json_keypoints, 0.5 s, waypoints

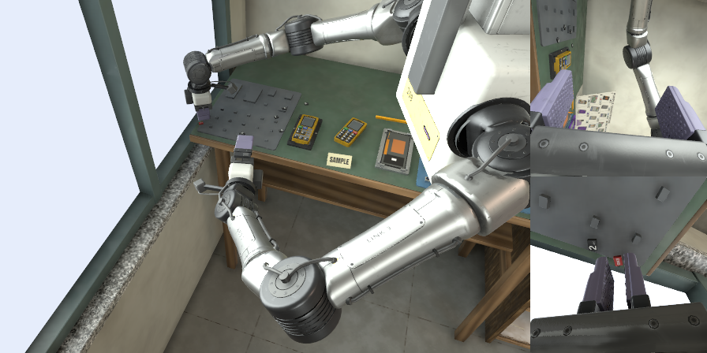R 584 -414 907, -1 1 -100, -22 97 1, 16. L 445 -81 1045, -12 -99 0, 0 0 100, 94. Base. Camera 433 661 1787, -3 -67 -74, -100 4 1
{"right": {"points": [584.2, -414.5, 1026.9, 587.6, -431.1, 906.7, 579.5, -396.1, 907.0]}, "left": {"points": [460.1, 38.0, 1045.2, 445.1, -81.1, 1102.0, 445.5, -81.0, 988.0]}, "base": [0.0, 0.0, 0.000]}

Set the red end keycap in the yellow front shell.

{"right": {"points": [586.7, -414.8, 1018.5, 590.5, -432.4, 898.5, 582.6, -397.3, 898.5]}, "left": {"points": [459.7, 37.9, 1045.1, 444.8, -81.3, 1101.9, 445.1, -81.1, 987.9]}, "base": [0.0, -0.2, 0.000]}
